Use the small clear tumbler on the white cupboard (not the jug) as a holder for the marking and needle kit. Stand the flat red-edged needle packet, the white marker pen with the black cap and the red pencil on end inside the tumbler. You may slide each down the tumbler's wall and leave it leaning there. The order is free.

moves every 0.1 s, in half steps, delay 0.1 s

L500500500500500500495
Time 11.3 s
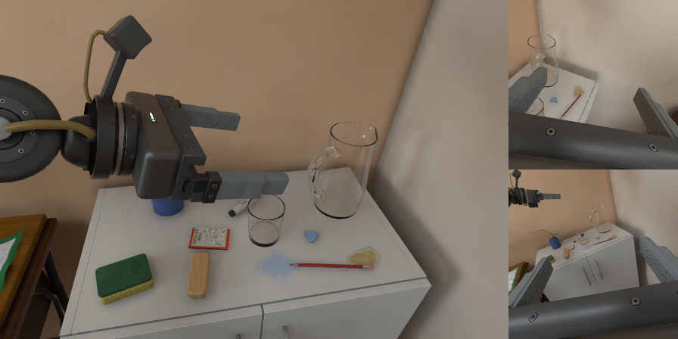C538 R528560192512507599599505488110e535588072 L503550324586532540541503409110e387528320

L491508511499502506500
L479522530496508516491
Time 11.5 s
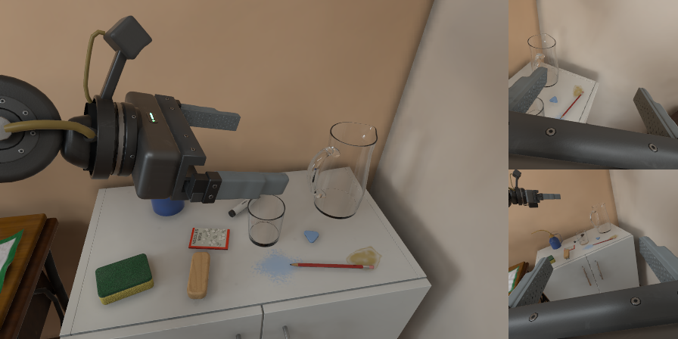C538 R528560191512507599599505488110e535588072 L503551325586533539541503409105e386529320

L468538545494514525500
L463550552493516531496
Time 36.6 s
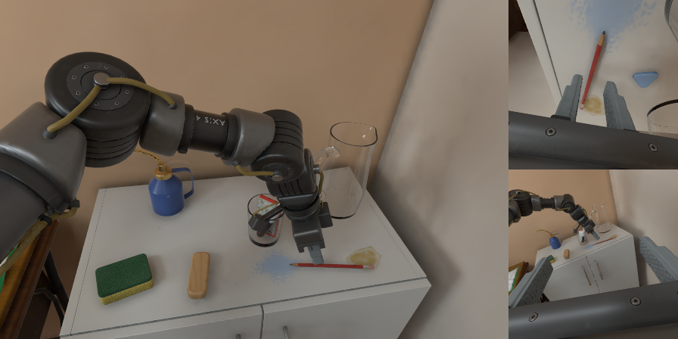C538 R528560192512507599599505488110e535588072 L537633354534594500501500600028e458545333

L502506500
L502518498
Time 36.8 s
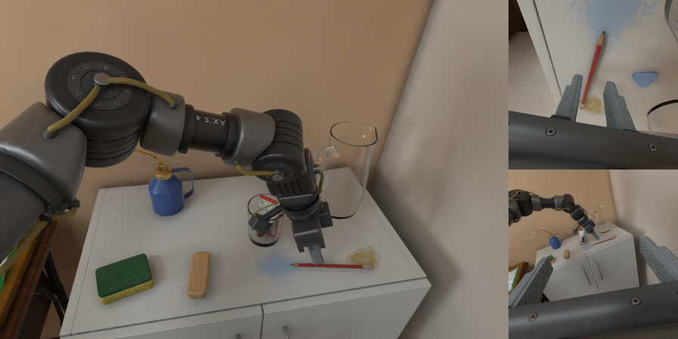C538 R528560192512507599599505488110e535588072 L538634354534594500501500600028e458545333

L504526498
L504528498e512504497
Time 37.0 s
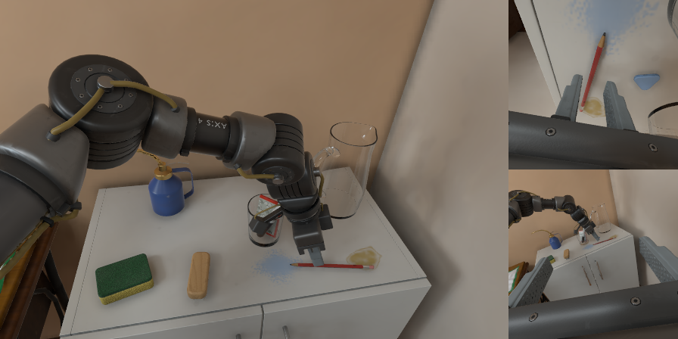C538 R528560192512507599599505488110e535588072 L538636354534594500501500600028e459547333

L502524498e512500497
L500520498
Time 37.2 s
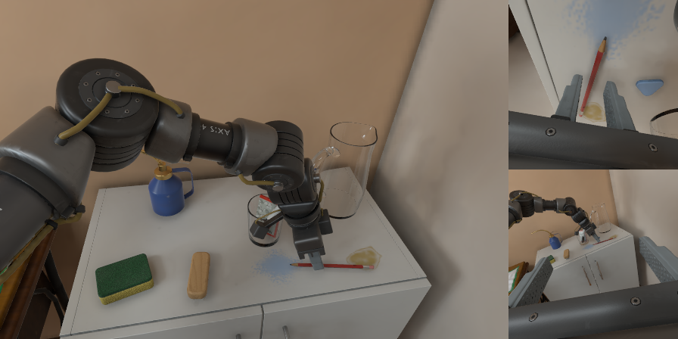C538 R528560192512507599599505488110e535588072 L538639354534594500501500600028e461547332

L500516498
L500514500
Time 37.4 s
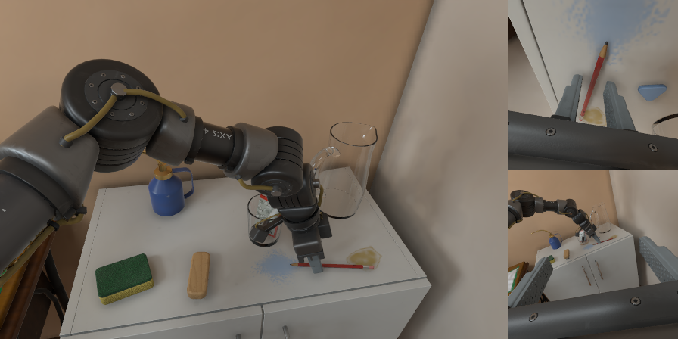C538 R528560192512507599599505488110e535588072 L538641354534594500501500600028e461547332

L500510500
hold
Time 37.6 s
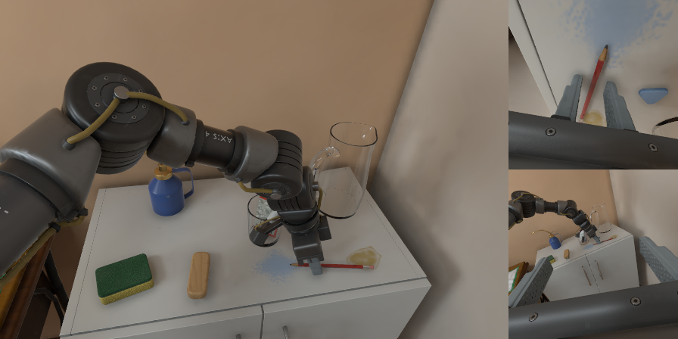C538 R528560192512507599599505488110e535588072 L538642354534594500501500600028e461548332

L500500500
L500498500500500500472
hold
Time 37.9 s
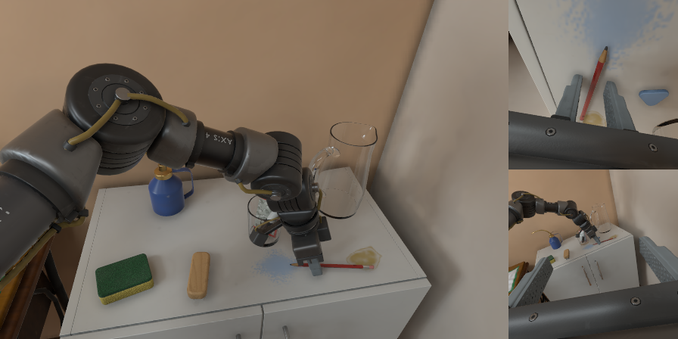C538 R528560192512507599599505488110e535588072 L538642354534594500501500600028e461548332

L500500500
hold
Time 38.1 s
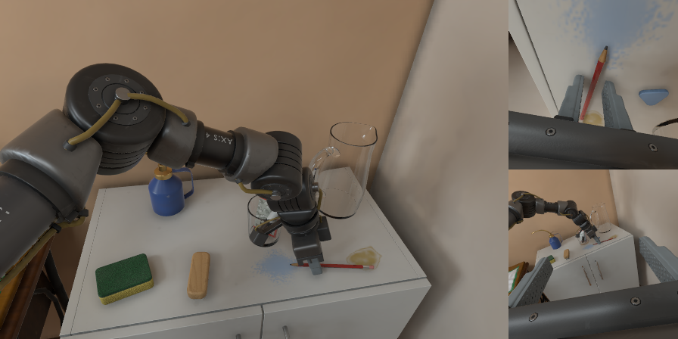C538 R528560192512507599599505488110e535588072 L538642354534594500501500600010e461548332

hold
hold
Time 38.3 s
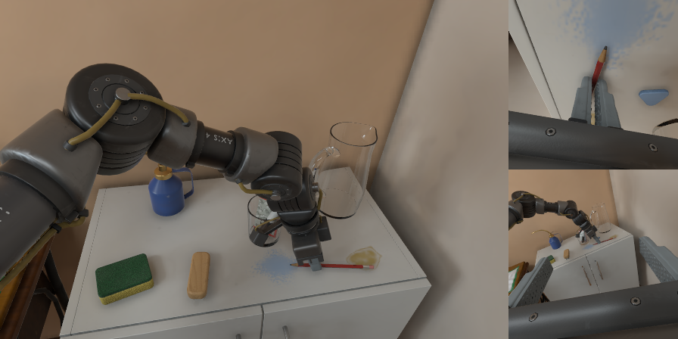C538 R528560192512507599599505488110e535588072 L538642354534594500501500600006e462548332

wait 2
L491482495
L483462488502502502500
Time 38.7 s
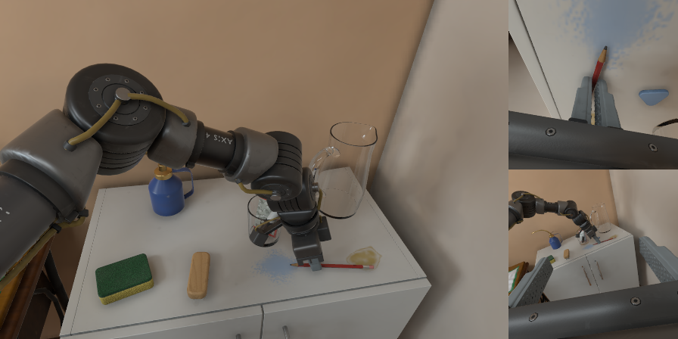C538 R528560192512507599599505488110e535588072 L538641353534594500501500600006e461547332

L473442489509512505500e478454496
L467434491515522511500
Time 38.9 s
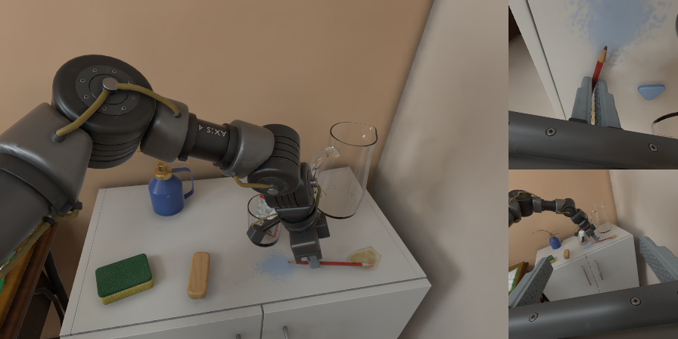C538 R528560192512507599599505488110e535588072 L535636352533594501504497600006e458543332

L466432497522528516500
L466436503524530518500
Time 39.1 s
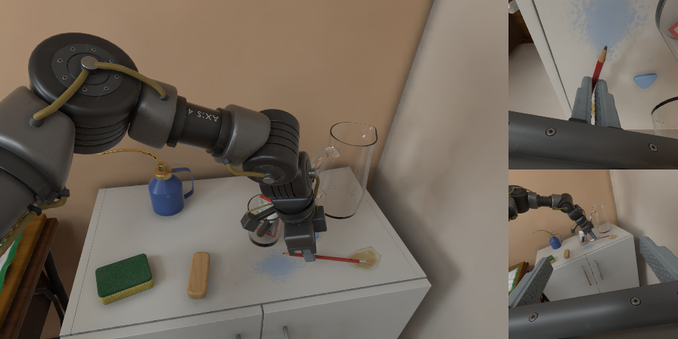C538 R528560192512507599599505488110e535588072 L532629352529596505514491599006e456537331

L467442511524530518500
L467444515524530518500
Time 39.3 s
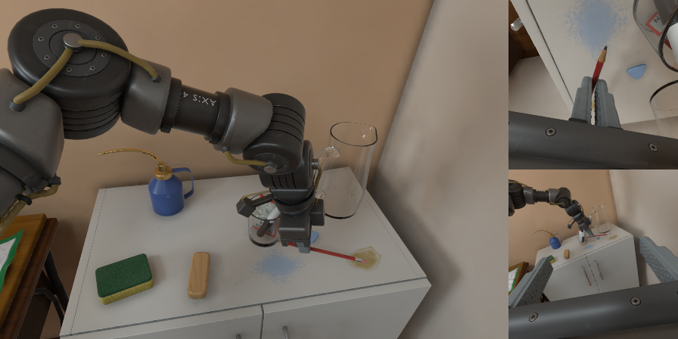C538 R528560192512507599599505488110e535588072 L528623353524597510525484596006e456532329

L468446519524530516500
L472450519524530516500
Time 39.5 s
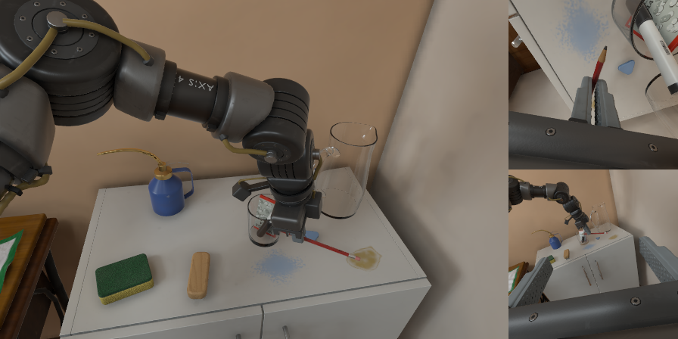C538 R528560192512507599599505488110e535588072 L525617354520597516536478591006e455527327

L472454523524530516500
L472456525524530518500
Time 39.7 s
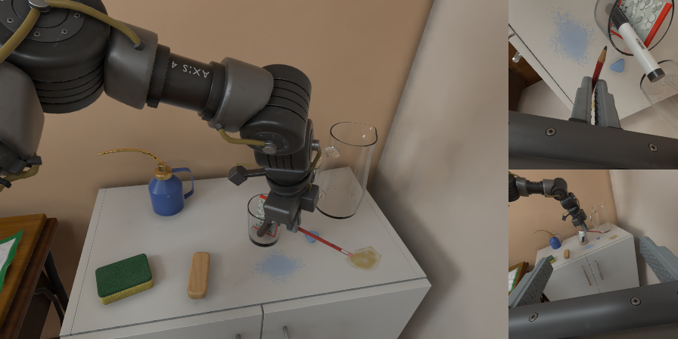C538 R528560192512507599599505488110e535588072 L522612357517596522546473584006e455523325

L474458525524530518500
L474458527526530516500
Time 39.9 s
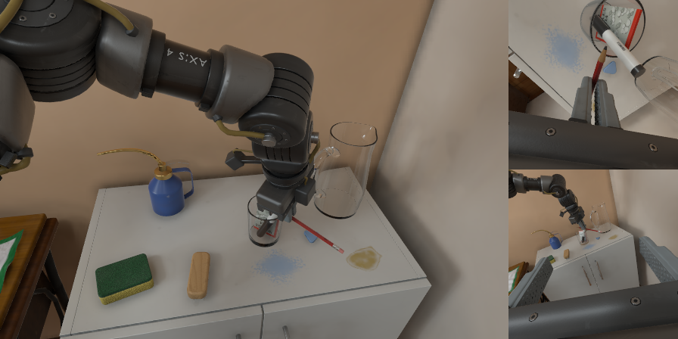C538 R528560192512507599599505488110e535588072 L519608359513595528557469576006e455519323

L477460528526528516500
L477462528524530516500
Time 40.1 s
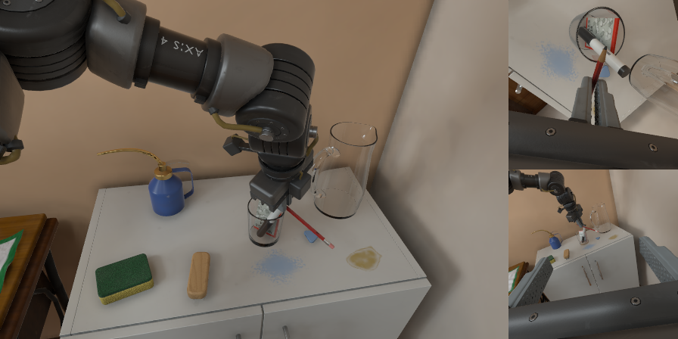C538 R528560192512507599599505488110e535588072 L517604362512593535566466567006e454516321

L479464528524530516500
L479464530524530516500
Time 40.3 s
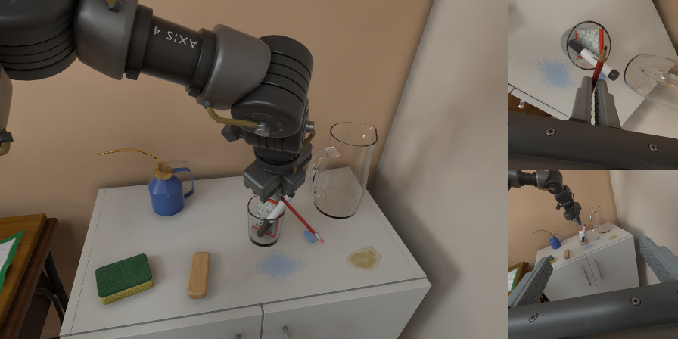C538 R528560192512507599599505488110e535588072 L515600365511590541575465556006e453513320

L481466530524528516500
L483466532524530516500
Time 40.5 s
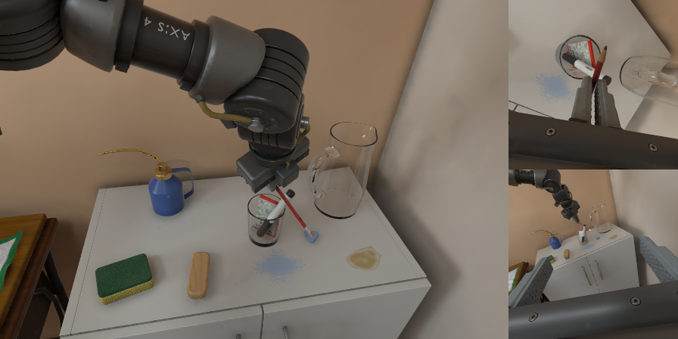C538 R528560192512507599599505488110e535588072 L513597368510587548582465546006e452511318

L483470530524530516500
L483470532526530516500
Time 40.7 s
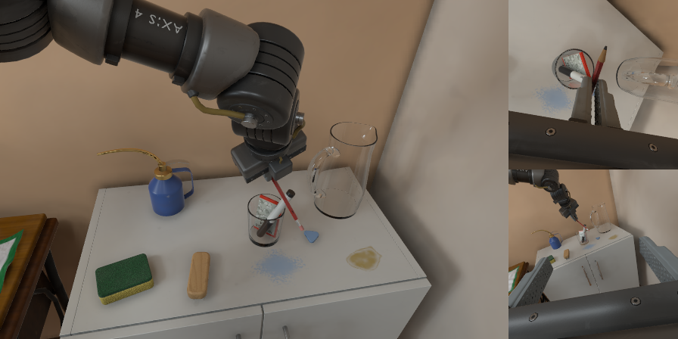C538 R528560192512507599599505488110e535588072 L511594371511584553588467534006e450509317

L485472532526530516500e476498506
L487474531524530516500e471506513
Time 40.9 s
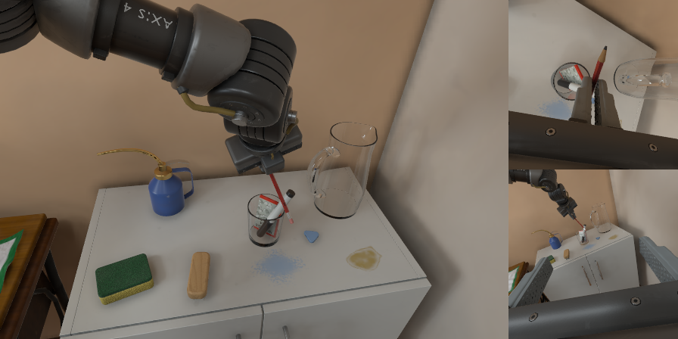C538 R528560191512507599599505488110e535588072 L510591374513579560593469521006e448508317

L487478531524530516500
L489478533524530516500
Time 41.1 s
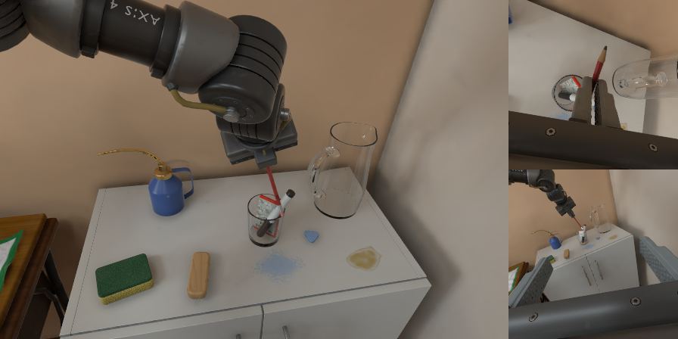C538 R528560192512507599599505488110e535588072 L508589378515575564596474509006e445509318

L491480531524530516500
L493484529524528516500
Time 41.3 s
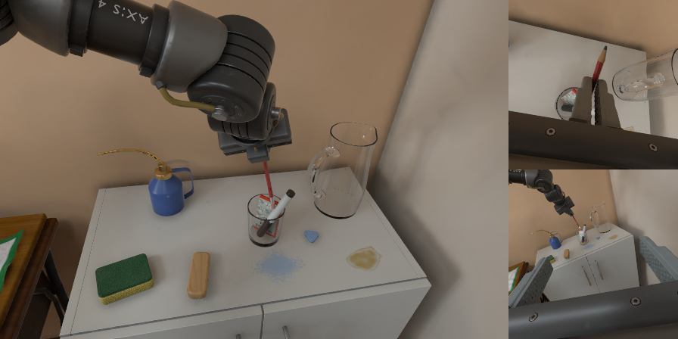C538 R528560192512507599599505488110e535588072 L507586381518571569598479496006e443508318

L497490528526530516500
L499496528524530516500
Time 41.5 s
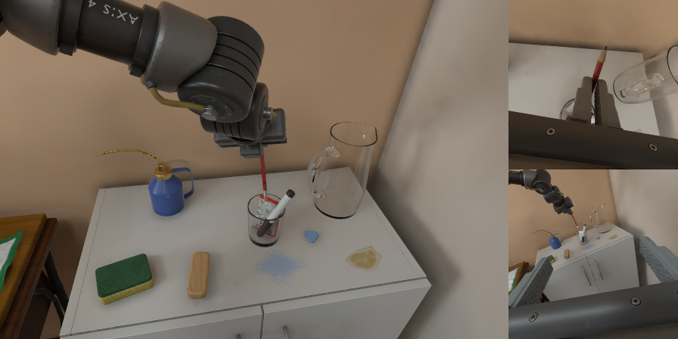C538 R528560192512507599599505488110e535588072 L507585384521566572598485485006e441508319

L502502526519524512500
L508508521515518509500
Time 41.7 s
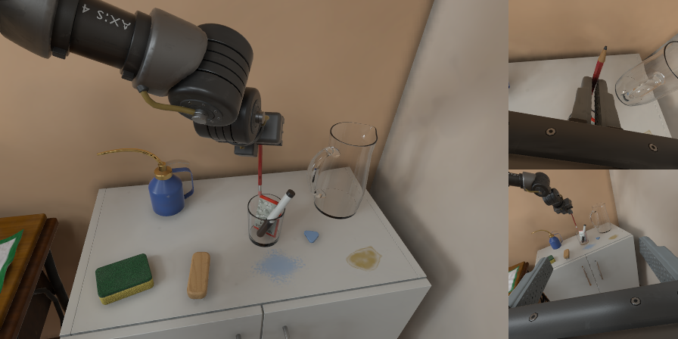C538 R528560192512507599599505488110e535588072 L507585387525561575596492475006e440509320

L507510513509510505500
hold
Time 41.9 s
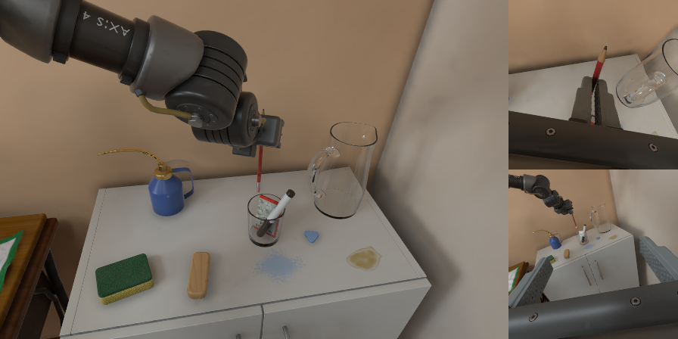C538 R528560192512507599599505488110e535588072 L508587388527559576595495470006e440510321

hold
hold
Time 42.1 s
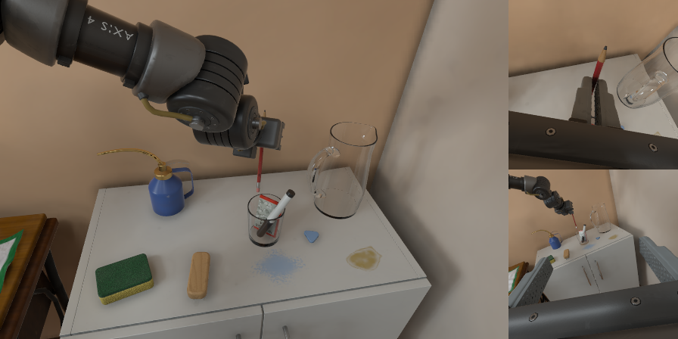C538 R528560192512507599599505488110e535588072 L508587388527559576595495470006e440511321

hold
hold
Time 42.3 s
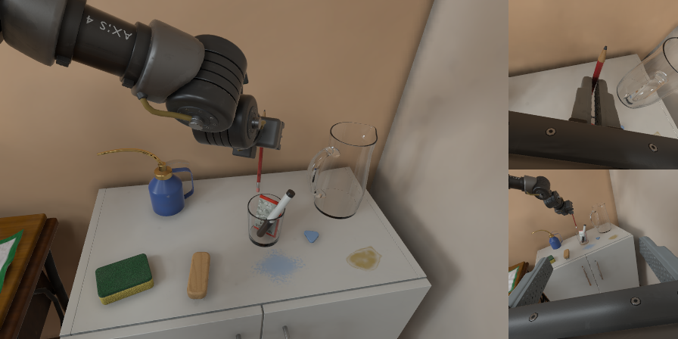C538 R528560192512507599599505488110e535588072 L508587388527559576595495470006e440511321

L500514496
L499530490
L499546486
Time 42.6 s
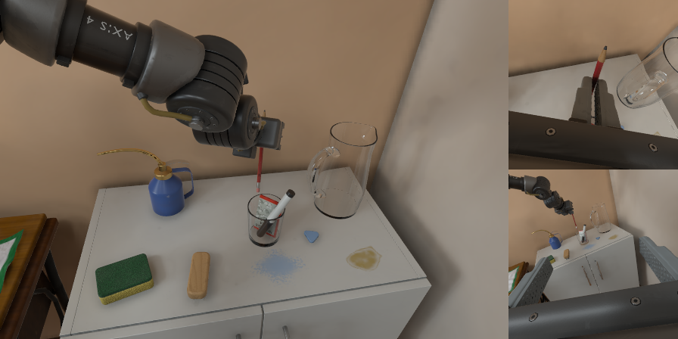C538 R528560192512507599599505488110e535588072 L508588388527559576595495471006e440512321

L498554484500502500500
L496560482
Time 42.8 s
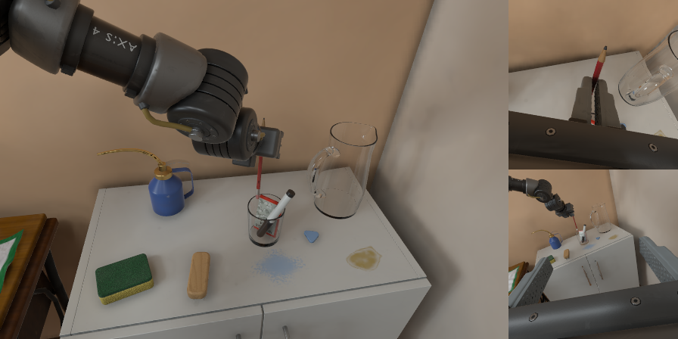C538 R528560192512507599599505488110e535588072 L508593386527559576595495470006e441514323

L496560482
L497554484
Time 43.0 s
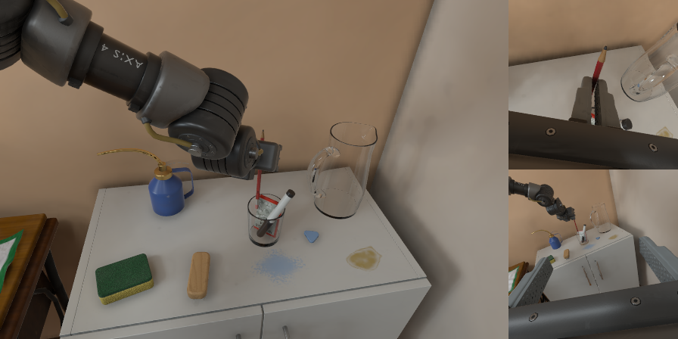C538 R528560192512507599599505488110e535588072 L507599385527559576595495470006e443517324

L499546486
L499534488
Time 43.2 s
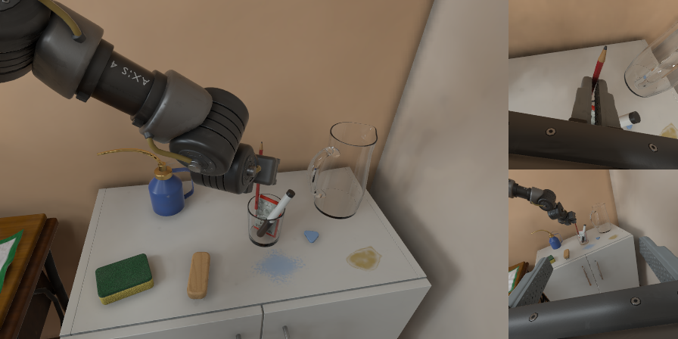C538 R528560192512507599599505488110e535588072 L507605383527559576595495470006e444519326

L499526492
L499522492
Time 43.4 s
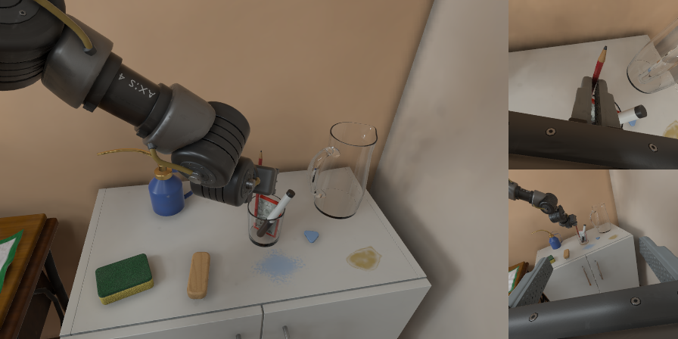C538 R528560192512507599599505488110e535588072 L507608382527559576595495470006e445521326

L499518494
hold
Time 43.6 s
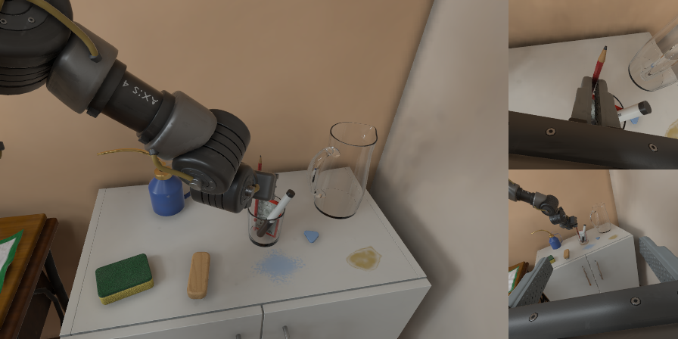C538 R528560192512507599599505488110e535588072 L507610381527559576595495470006e446522327

hold
L500500500
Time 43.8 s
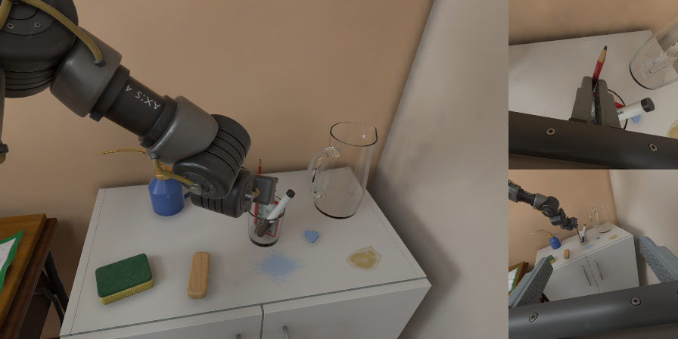C538 R528560192512507599599505488110e535588072 L507611381527559576595495470006e446522327

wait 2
L500498500500500500520
hold
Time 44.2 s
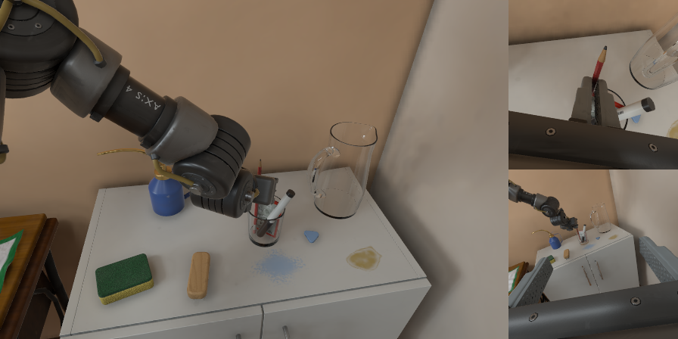C538 R528560192512507599599505488110e535588072 L507611381527559576595495470006e446522327

hold
hold
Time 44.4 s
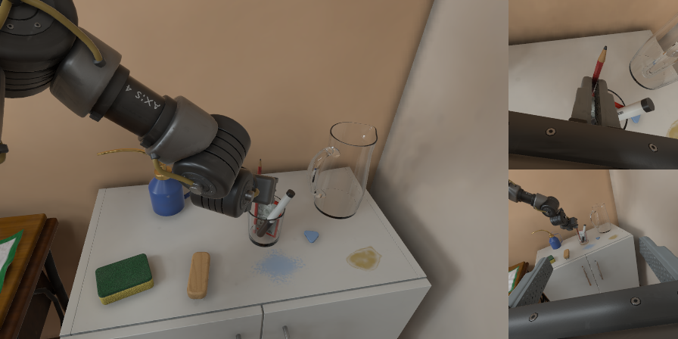C538 R528560192512507599599505488110e535588072 L507611381527559576595495470020e446522327

hold
hold
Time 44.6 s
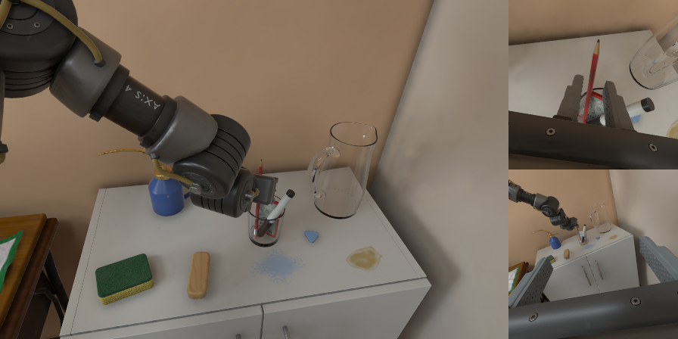C538 R528560192512507599599505488110e535588072 L507611381527559576595495470026e446522327

hold
hold
L497480486
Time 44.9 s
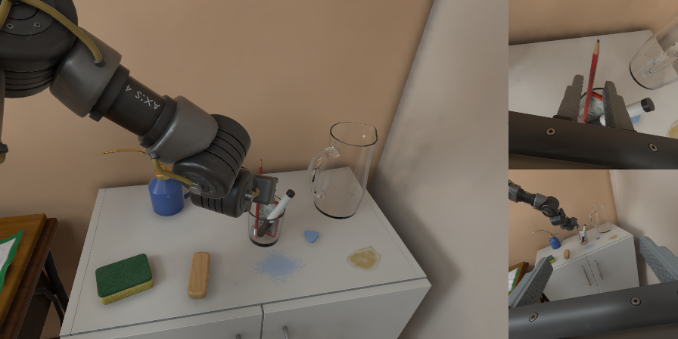C538 R528560192512507599599505488110e535588072 L507611381527559576595495470026e446522327

L493460472e496462478
L494438456
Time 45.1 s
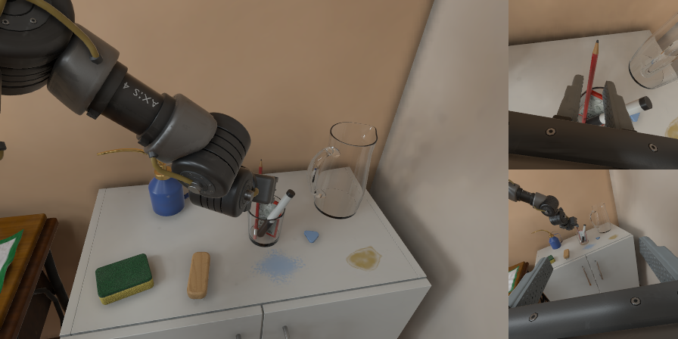C538 R528560192512507599599505488110e535588072 L506607379528559576595495470026e445519325

L497428444498500500515
L506426435490502503500
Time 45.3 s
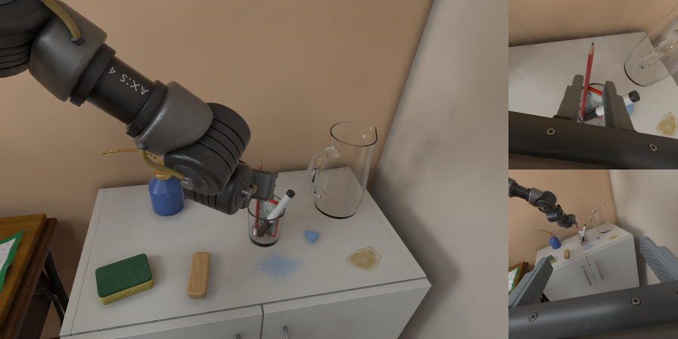C538 R528560192512507599599505488110e535588072 L506600373528559575595494469026e444512321

L516430432478506504532e462460476
L525436429470508505500e456470484
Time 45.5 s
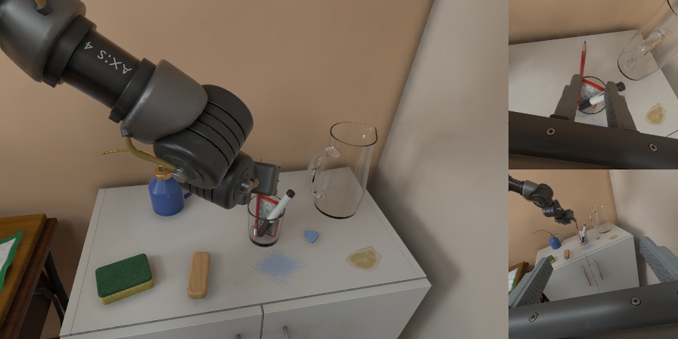C538 R528560191512507599599505488110e535588072 L508593366528564571595494468044e441507318

L530444431466510503531e468474483
L536454434466510505500e484478483
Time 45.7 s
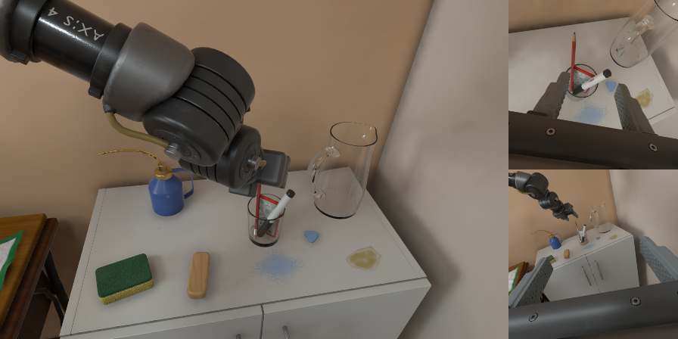C538 R528560192512507599599505488110e535588072 L510587360530572562594491466072e438505316

L542460438464510505521e492498499
L541468444466510505500
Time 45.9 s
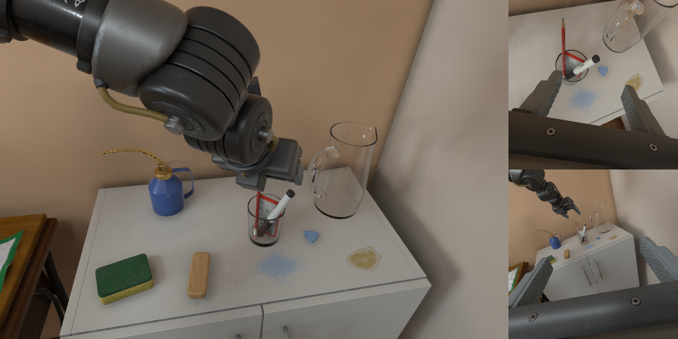C538 R528560191512507599599505488110e535588072 L514583353530580552593489464089e437504316

L538474452468510503521
L530482461474508502500
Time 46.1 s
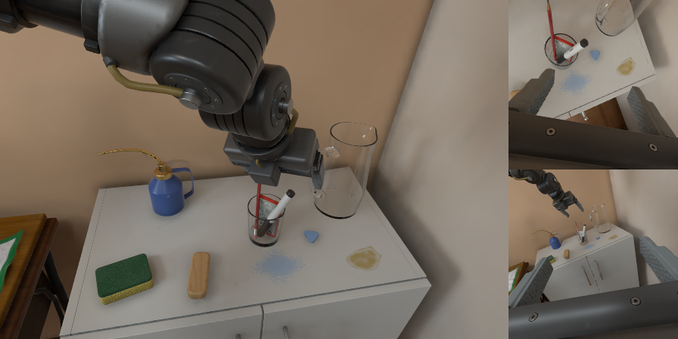C538 R528560192512507599599505488110e535588072 L518580348531585542591486462107e438504315

L527484467480506502500
L516490480
